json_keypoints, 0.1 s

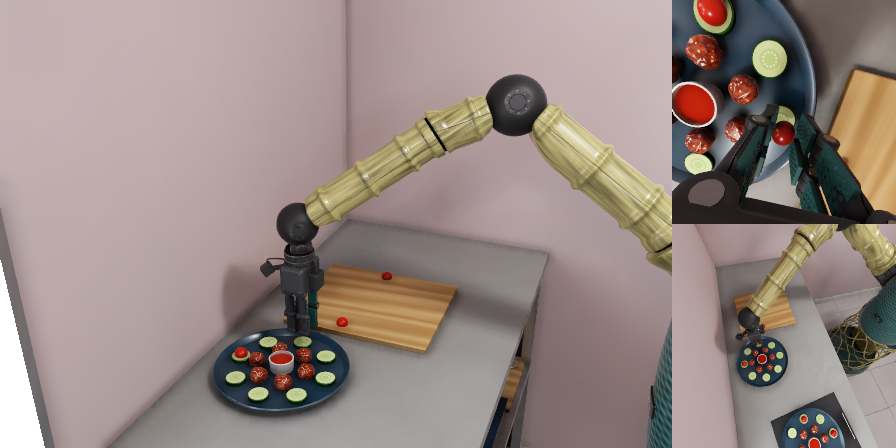R 881 -119 865, -1 0 -100, -10 -99 0, 24. Base. Camera 383 1049 1659, 31 -86 -41, -94 -33 -1
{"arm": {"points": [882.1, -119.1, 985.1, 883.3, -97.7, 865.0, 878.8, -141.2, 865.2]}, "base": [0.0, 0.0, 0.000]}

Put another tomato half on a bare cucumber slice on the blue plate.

{"arm": {"points": [882.5, -117.2, 981.8, 883.6, -96.7, 861.7, 879.4, -138.1, 861.8]}}
